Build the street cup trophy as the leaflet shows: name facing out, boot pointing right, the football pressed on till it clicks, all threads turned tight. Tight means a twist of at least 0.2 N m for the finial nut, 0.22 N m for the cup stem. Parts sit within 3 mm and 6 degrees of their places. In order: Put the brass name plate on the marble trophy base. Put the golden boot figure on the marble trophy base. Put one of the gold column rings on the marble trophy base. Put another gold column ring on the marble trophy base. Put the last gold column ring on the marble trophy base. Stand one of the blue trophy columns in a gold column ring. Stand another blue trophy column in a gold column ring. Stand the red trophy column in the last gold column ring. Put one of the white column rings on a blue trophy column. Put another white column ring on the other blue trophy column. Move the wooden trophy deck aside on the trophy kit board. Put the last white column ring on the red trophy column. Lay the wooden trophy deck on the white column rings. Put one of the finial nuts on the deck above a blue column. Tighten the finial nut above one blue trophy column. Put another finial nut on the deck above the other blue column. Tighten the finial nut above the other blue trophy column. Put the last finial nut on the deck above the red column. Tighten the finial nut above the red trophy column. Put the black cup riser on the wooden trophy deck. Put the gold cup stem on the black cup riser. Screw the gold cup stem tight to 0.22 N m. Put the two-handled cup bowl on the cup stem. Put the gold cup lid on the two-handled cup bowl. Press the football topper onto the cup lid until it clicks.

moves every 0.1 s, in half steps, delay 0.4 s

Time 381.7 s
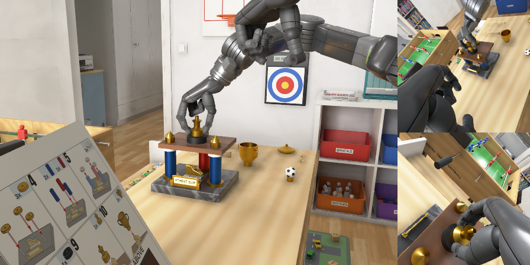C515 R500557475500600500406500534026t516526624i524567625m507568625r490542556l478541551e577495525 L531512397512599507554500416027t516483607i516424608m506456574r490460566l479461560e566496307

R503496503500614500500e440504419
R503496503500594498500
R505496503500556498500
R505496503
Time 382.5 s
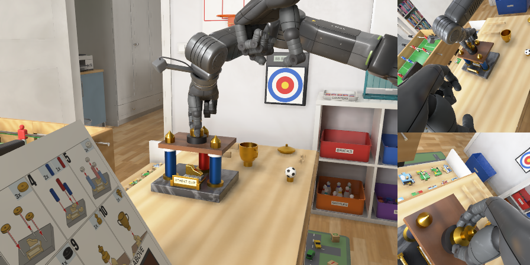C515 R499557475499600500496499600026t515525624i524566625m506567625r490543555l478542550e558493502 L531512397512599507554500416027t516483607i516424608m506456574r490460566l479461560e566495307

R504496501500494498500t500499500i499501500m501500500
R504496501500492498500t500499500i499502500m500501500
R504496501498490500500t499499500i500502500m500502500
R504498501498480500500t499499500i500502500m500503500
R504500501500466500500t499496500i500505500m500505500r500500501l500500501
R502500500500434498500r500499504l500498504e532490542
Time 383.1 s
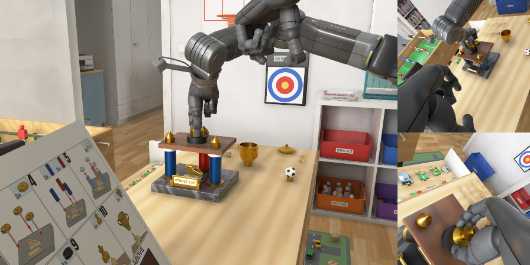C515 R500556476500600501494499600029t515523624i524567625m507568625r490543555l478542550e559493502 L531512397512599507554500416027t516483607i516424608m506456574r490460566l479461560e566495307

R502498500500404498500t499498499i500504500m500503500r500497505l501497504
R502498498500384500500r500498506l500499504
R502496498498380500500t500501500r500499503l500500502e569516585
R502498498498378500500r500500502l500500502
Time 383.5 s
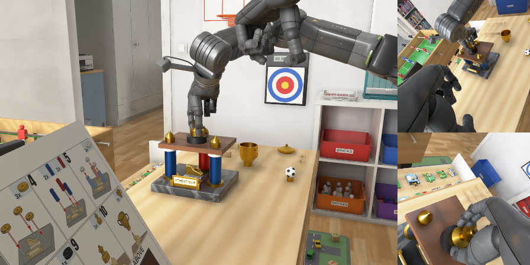C515 R500557476500600501470499596038t515519625i524572625m507573625r490542557l478541552e562492506 L531512397512599507554500416027t516483607i516424608m506456574r490460566l479461560e566496307

R502496498498378500500r500500502
R502498498500388500500l501500502e559532556
R500498498500398502500r500500502
R500496498498406502500r500500502l500500502
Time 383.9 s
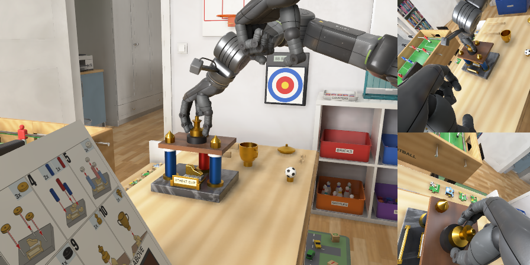C515 R500557476501600501417500555040t515519624i524574625m507574625r490540562l478540556e575494522 L531512397512599507554500416027t516483607i516424608m506456574r490460566l479461560e566495307

R500496498498410500500r500500502l500500502
R500496500498414500500
R500498500500414500500
R502498498500412500500
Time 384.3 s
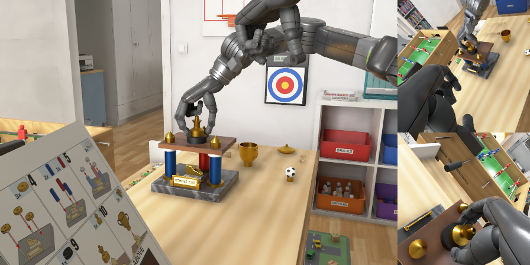C515 R500557476500600501403501477039t515519624i524574625m507574625r490540564l479540558e584500531 L531512397512599507554500416027t516483607i516424608m506456574r490460566l479461560e566496307

R503498497500408500500
R503498497500400500500
R502498498500388500500e428512445
R502496498500380500500
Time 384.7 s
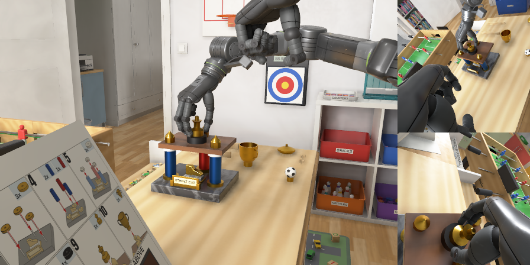C515 R500557476500600501426501433039t515519624i524574625m507574625r490540566l478540559e583505531 L531512397512599507554500416027t516483607i516424608m506456574r490460566l479461560e566496307

R501496496498378500500
R503498497500378500500
R503498497500380500500e417502385
R504496499502414500500
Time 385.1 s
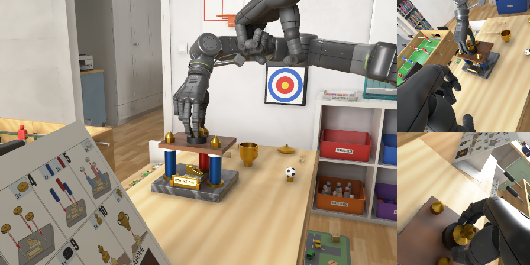C515 R500557476500600501485501401039t515519624i524574625m507574625r490540566l478540559e571508522 L531512397512599507554500416027t516483607i516424608m506456574r490460566l479461560e566495307

R504496499502458498500
R504496501
hold
hold
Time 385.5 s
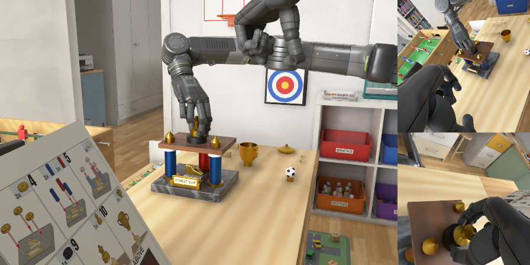C515 R500557476500600499560499420039t515519624i524574625m507574625r490540566l478540559e556509504 L531512397512599507554500416027t516483607i516424608m506456574r490460566l479461560e566495307

hold
hold
R502498498
R502500498
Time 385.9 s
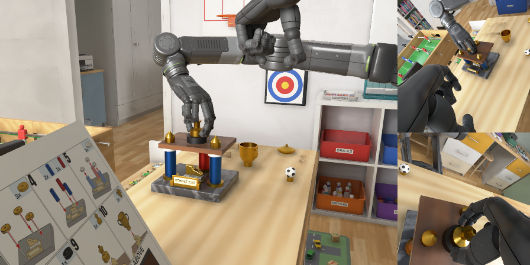C515 R500556476500600500567500426039t515519624i524574625m507574625r490540566l478540559e555509502 L531512397512599507554500416027t516483607i516424608m506456574r490460566l479461560e566495307

hold
hold
hold
R502496498500502502500t500505500i500496500m500495500
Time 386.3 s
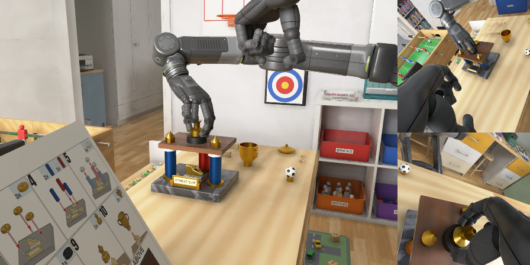C515 R500557476500600500567500426039t515519624i524574625m507574625r490540566l478540559e555509502 L531512397512599507554500416027t516483607i516424608m506456574r490460566l479461560e566495307

R502496498498504502500
R502496498498506502500t500505500i500496500m500495500
R502496498500508500500t500505500i500496500m500495500
R502496498500510500500t500499500i500496500m500499500
R502498498500516500500t501505499i499498500m499497499
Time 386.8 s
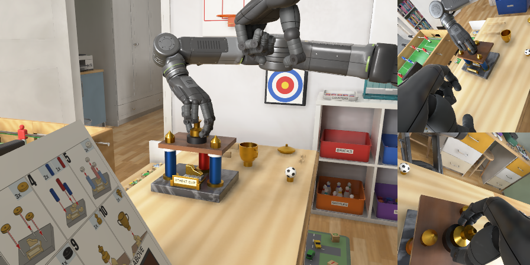C515 R500557475500600500566500425033t515523625i524571625m507570625r490540566l478540559e556509503 L531512397512599507554500416027t516483607i516424608m506456574r490460566l479461560e566495307

R502498498500548500500t502516496i499494499m499492497r500500498l501500498
R502498500500584500500t503526492i498490497m499488495r500500497e553496577
R504496501500606500500t503528491i499488497m500489496l501500497
R504496499500612500500t504527491i498487496m500488496r500500497
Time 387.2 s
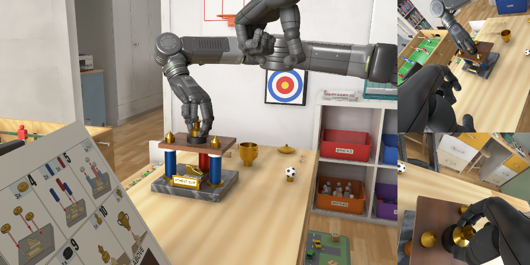C515 R500557475500600499562500422031t514523625i524569626m507569626r490540566l478540559e557510505 L531512397512599507554500416027t516483607i516424608m506456574r490460566l479461560e566495307

R504496499500614500500r500500497l500500498e585490580
R502496498498612502500i498487496l500500498
R502496498498606502500t506526491r500500497l500500498
R503496497500600502500e550468532
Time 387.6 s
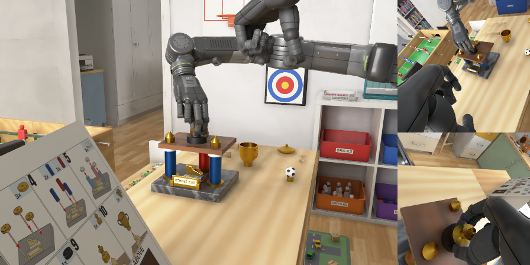C515 R499557475500600500513500401026t513526624i524568625m506567625r490540563l479540557e569509520 L531512397512599507554500416027t516483607i516424608m506456574r490460566l479461560e566496307

R503496497500594500500r500501497l500501498
R503496497500588500500t505525492l500501498
R503496497500586500500
R503496497500586500500t505523493i498488497m499489496r499501498l500501498e497486495
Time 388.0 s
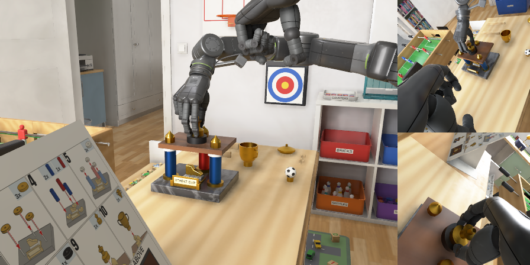C515 R500557476500600500444500417025t513527624i524568625m506567625r491540560l479540554e582505531 L531512397512599507554500416027t516483607i516424608m506456574r490460566l479461560e566496307

R503496497500588500500t505522493i498489497m499490496e481506492
R501496496502594500500t505521494r499501499
R501496496502604500500m500491497r500502499
R501496496502610500500t505522494m500491497
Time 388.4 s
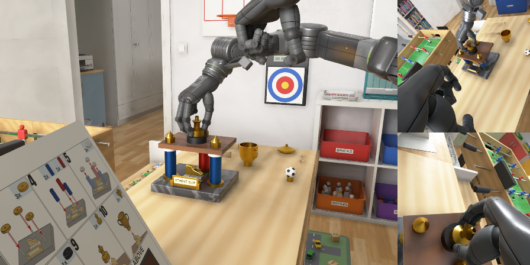C515 R500557476500600500407500462025t513526624i524568625m506567625r491541557l479541552e585500532 L531512397512599507554500416027t516483607i516424608m506456574r490460566l479461560e566495307

R500496498500614500500t505523493i499488497m500490497
R500496498502614500500
R500496498502614498500e428474417
R500496498502612498500
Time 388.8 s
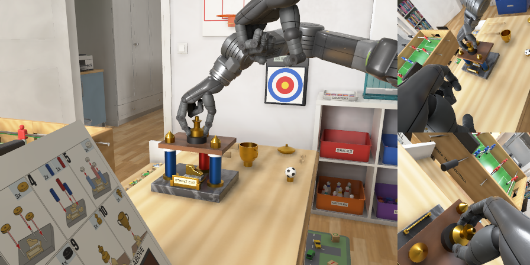C515 R500557476500600499406500534026t514526624i523568625m505566625r490543556l478542551e577500526 L531512397512599507553500416027t516483607i516424608m506456574r490460566l479461560e566496307

R500496498502612498500t504522494i498489497m500492497e440482411
R500496498502596500500t504521494i498490497e457484427
R500494500502556500500
R500494500t505519494m501493497
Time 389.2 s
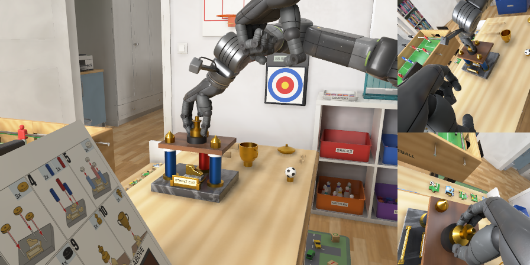C515 R500557476500600499446501584026t514526624i524568625m505566625r490543556l478542551e564496512 L531512397512599507554500416027t516483607i516424608m506456574r490460566l479461560e566496307

R500494500500504500500i499490497
Rt505521494m500492497
Rt504518495i499491497
R500494500500498500500t501507498i499497499m500497499
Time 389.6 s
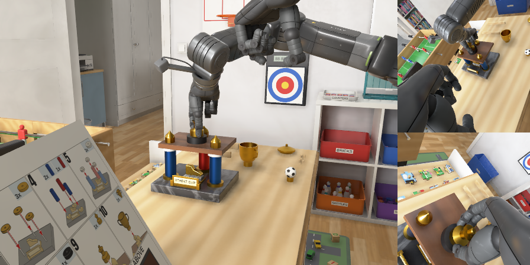C515 R500557475500600500495500600026t514526624i523568625m506566625r490543556l478542551e558494502 L531512397512599507554500416027t516483607i516424608m506456574r490460566l479461560e566496307

R500494500500494500500t500499500i499500500m500501500
R500494500500492500500t500499500i500501500
R500496500500490500500t500499500i500502500m500502500
R500496500500480500500t500498500i500503500m500503500
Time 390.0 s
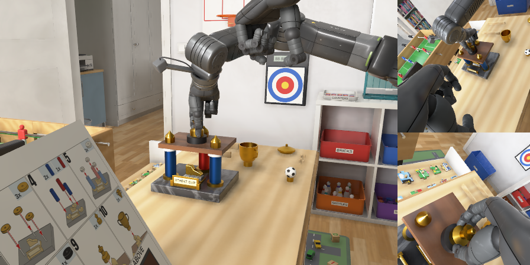C515 R500557475500600499495501600026t514526624i524568625m506567625r490543556l478542551e558494502 L531512397512599507554500416027t516483607i516424608m506456574r490460566l479461560e566496307

R502498500502466502500t501495500i500505500m500506500r500499501l500500501
R502498500500434502500i500504500m500506500r500498504l500499504e528492539
R502498498500404500500t501497500m500504500l500499503
R502496500500384500500t501500500m500501500r500499507l501498505
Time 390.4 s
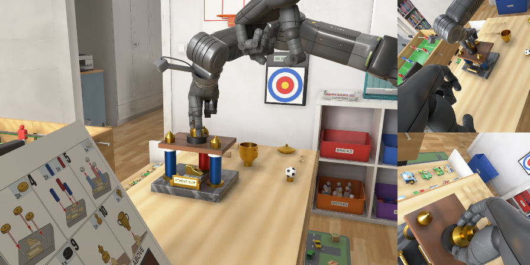C515 R500557475500600499485501599033t513522624i523571625m506570625r490543556l478542551e559494504 L531512397512599507554500416027t516483607i516424608m506456574r490460566l479461560e566496307

R504498501500380500500r500499505l500500503e571516585
R502498500500378502500r500500504l500500503
R502498498500380502500r500500502l500500502
R502498498500388502500r500500502e560530554
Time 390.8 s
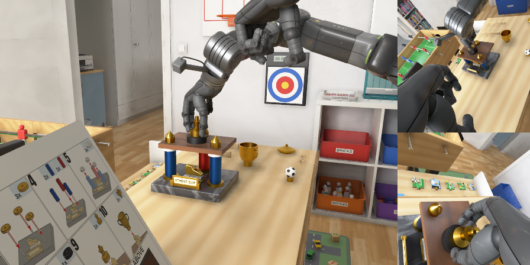C515 R500557475500600500437500577040t514519624i523574625m506575625r490541560l478540554e567493515 L531512397512599507554500416027t516483607i516424608m506456574r490460566l479461560e566495307

R502498498500400502500
R500496498500406502500l501500501
R500496498498410500500r500500501
R500498500500412500500
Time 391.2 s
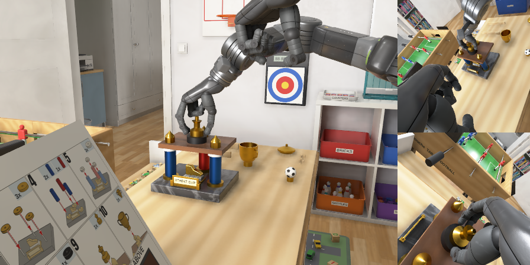C515 R500557475500600500400500509040t515520624i523574625m506574625r490541565l478540558e581499529 L531512397512599507554500416027t516483607i516424608m506456574r490460566l479461560e566496307

R500498500500414500500l500499501
R502498498500412502500
R503496497500410502500
R503498497500398500500
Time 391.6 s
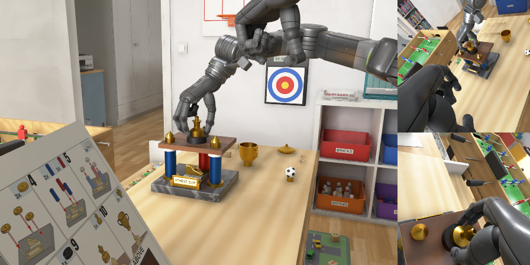C515 R500557475500600500417500444040t515520624i523574625m506574625r490540566l479540559e585503532 L531512397512599507554500416027t516483607i516424608m506456574r490460566l479461560e566496307

R503498497500388500500e428516445
R503498497500380500500
R502496498500378502500
R503496497500378502500e412504397
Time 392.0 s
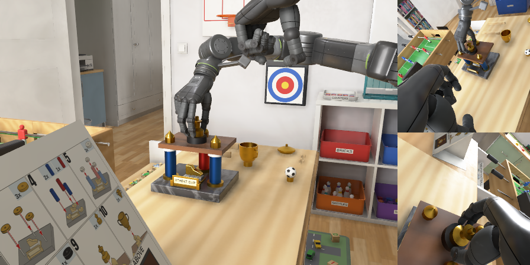C515 R500557476500600500457500410040t515520624i523574625m506574625r490540566l479539560e578508529 L531512397512599507554500416027t516483607i516424608m506456574r490460566l479461560e566496307

R502498498502380500500
R502496498502414500500
hold
R504496501502490500500
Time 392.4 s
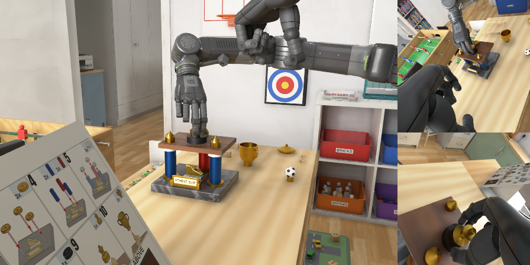C515 R500557475500600499535499406040t515520624i523574625m506574625r490540566l479539560e562510513 L531512397512599507554500416027t516483607i516424608m506456574r490460566l479461560e566496307

hold
hold
R502498500502504500500t500504500i500496500m500496500
R504498501504506499500t500505500m500495500
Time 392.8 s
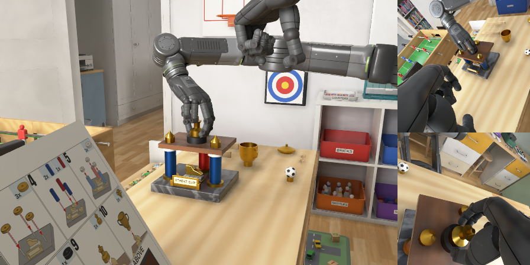C515 R500557475500600499568499426039t515520624i523574625m506574625r490540566l479539560e555510503 L531512397512599507554500416027t516483607i516424608m506456574r490460566l479461560e566496307

R504498501502508500500i500496500
R504498501502508500500t500499500i500496500m500495500
R502498498500510500500i500496500m500495500
R502498498500516500500i500496500m501500500
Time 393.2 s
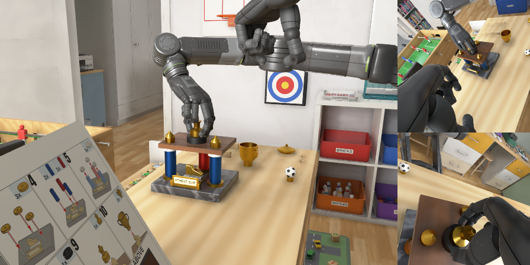C515 R500557475500600500566500425034t515522624i523571625m506571625r490540566l479539560e555510503 L531512397512599507554500416027t516483607i516424608m506456574r490460566l479461560e566496307

R502498500500548500500t501509499i500498500m500497499r500500499l500500499e527496543
R502498500500584502500t501514498i499497499m500495498r500500497l501500497
R502498500500608502500t501515497i499496499m500494498
R502496500500612502500t501514496i499493498m500492497r500500497l501501497e583496590
